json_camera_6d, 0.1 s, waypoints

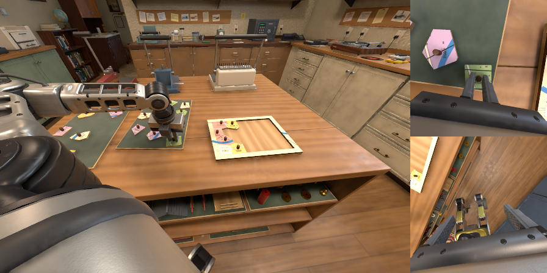R 285 31 66, 0 75 66, 78 41 -47, 110. L -128 7 548, 2 56 83, 100 4 -5, 16. Base. Head 38 41. Camera 398, 0 -75 -66
{"right": {"position": [0.285, 0.031, 0.066], "rotation": [0.620, -0.516, 0.591, 0.785, 0.407, -0.467], "gripper": 0.110}, "left": {"position": [-0.128, 0.007, 0.548], "rotation": [0.064, -0.826, 0.560, 0.998, 0.044, -0.049], "gripper": 0.016}, "base": [0.000, 0.000, 0.000], "head": [0.669, 0.717]}

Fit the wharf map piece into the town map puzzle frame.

{"right": {"position": [0.285, 0.031, 0.066], "rotation": [0.620, -0.516, 0.591, 0.785, 0.407, -0.467], "gripper": 0.110}, "left": {"position": [-0.128, 0.006, 0.548], "rotation": [0.066, -0.826, 0.560, 0.998, 0.046, -0.051], "gripper": 0.000}, "base": [0.000, 0.000, 0.000], "head": [0.668, 0.717]}
